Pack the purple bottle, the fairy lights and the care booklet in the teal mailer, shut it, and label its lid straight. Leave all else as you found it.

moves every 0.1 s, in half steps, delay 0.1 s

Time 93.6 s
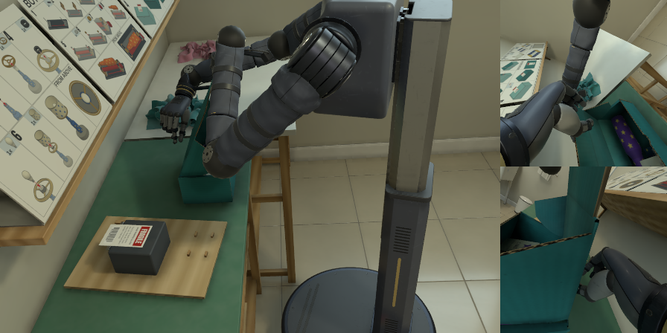C536 R428693567485591460468458415009t515530624i515564626m506544574r490541566l479539559e515643614 L469652568466594509494507400016t515476624i515431626m507457574r490460566l478461560e473655477

R505530491 L481520505498500476500e487490487
R505524491 L511530501501500489500
R508514494 L532540498501500502500
R510506497 L539544497502500512500
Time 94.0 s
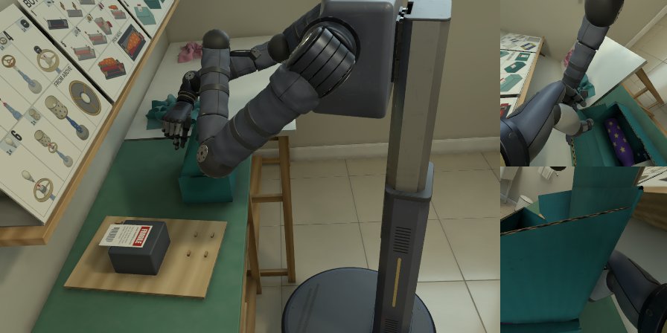C536 R428699565485591460468458415009t515530624i515564626m506544574r490541566l479539559e516645612 L467657569481598508496507400016t515476624i515431626m507457574r490460566l478461560e471653475

R509502498 L532550498501500520500
R504502499 L520556499500498526500m499499501r500500501
R500502500t500499501 L507562499499498531500r501500502
L496566498500498536500
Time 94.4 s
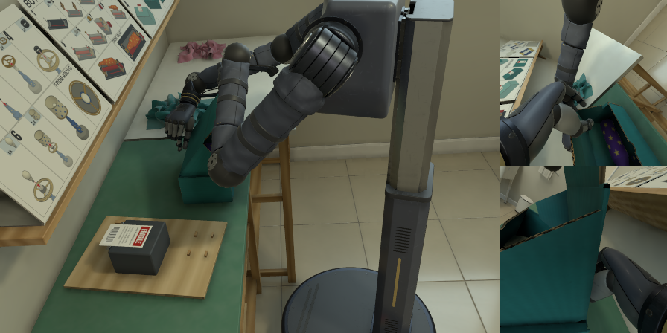C536 R430699565485591460468458415008t514530624i515564626m506544574r490541566l479539559e517646612 L474665569468594509495508400016t515476624i515431626m506457574r490460564l478461560e476658472

Rt503498501 L485568497500498536500r501500503
Rt506497501 L473570496499496534500
Rt508496501 L463572496499494534500r500500504
Rt509497501 L462566497501496533500r500501504
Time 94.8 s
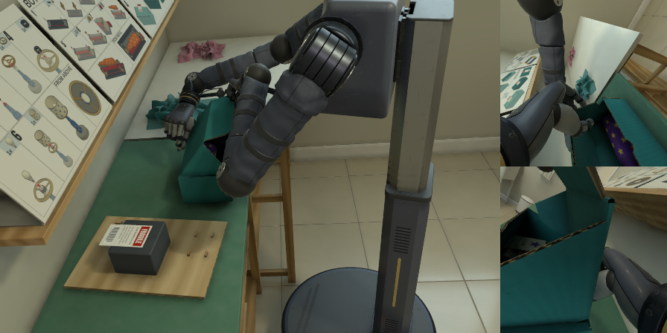C536 R430699565485591460469457415007t510531624i515564626m506544574r490541566l479539559e516645612 L474677569444582510492507401017t515476624i515431626m505456575r491459564l478461560e480662467

Rt508497501 L460556499502498532500m501501498r499501504
R506504501 L456548499501498530500
Rt506497500 L454542501501498530500m501500499
L459534500503498526500m501500499
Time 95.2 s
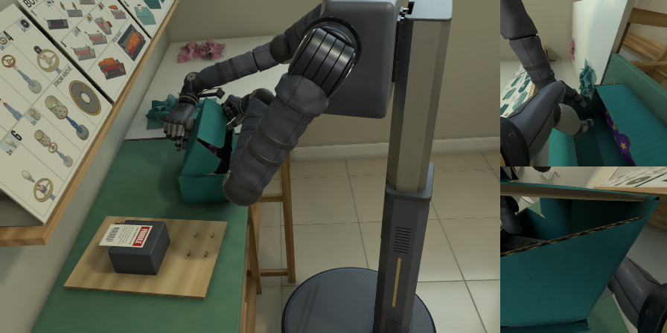C536 R430699565485591460469458415009t515530625i515564626m506544574r490541566l479539559e516645612 L465688569426566510491506401017t515476624i515431626m506456574r490460567l478461560e484665463

L492508499501500504500
R503502500 L529482497499500480500
R496486508 L547464498499500470500m500500501e489494512
R488468514500500500500t502498501 L552458497496500470500r500500499
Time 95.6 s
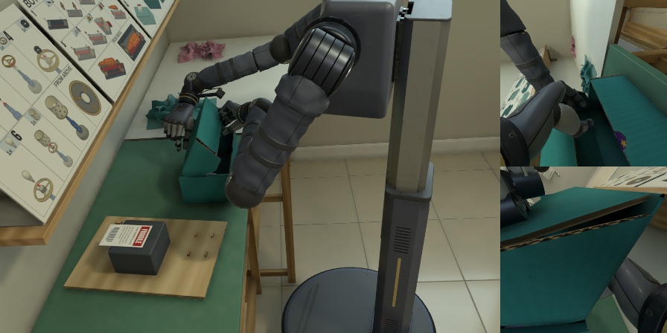C536 R430699565485591460469458415010t517529624i515564626m506544574r490541566l479539559e517645613 L463689569423563510492506401017t515476624i515431626m507456574r490460568l478461560e485665462

R490454510500498500500t500499500 L549446497494498474500
R501448502499496498500t496502500 L547434495495496478500r500500499
R517444492499494496500 L546428494495496481500r500500499
R524442486499492496500t497502500 L539426492495496484500r500500499
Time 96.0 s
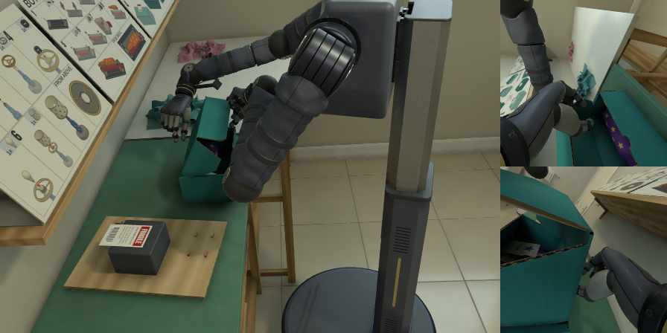C536 R429691567486591460470458415011t518527625i515564626m506544574r490541566l479539559e516642616 L474679568437577508494505400016t515476624i515431626m507456575r490460568l478461560e484665467

R527440483499492496500 L523420487496496488500
R527442483499492493500 L502418483498498491500
R527442483499492493500 L479430481499500493500
R527440483499492496500 L462450482499500496500
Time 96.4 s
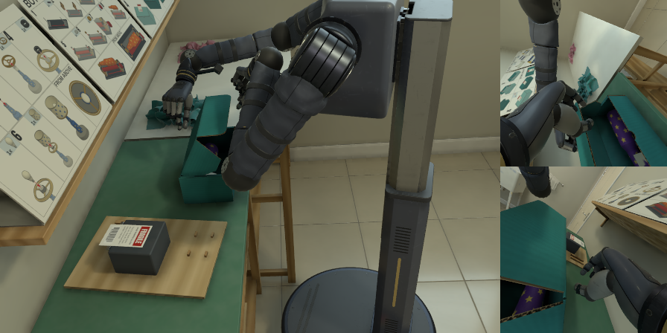C536 R435678563492591459473459413009t515529625i515564626m506544574r490541566l479539559e518638621 L480662565444583505496503400016t515476624i515431626m507456575r490460567l478461560e482663475

R529440482499492496500 L449470482499500496500
R526444484498492494500 L443486484
R517466489499494496500 L461496490
hold
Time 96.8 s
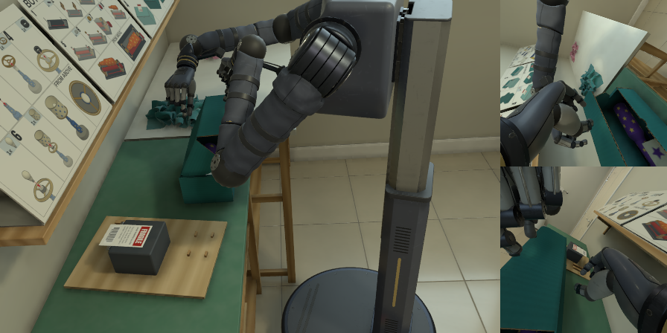C536 R441665560498591459476459412009t515529625i515564626m506544574r490541566l479539559e519633626 L470655562447585504496503400016t515476624i515431626m507456575r490460567l478461560e477659473

hold
hold
hold
hold
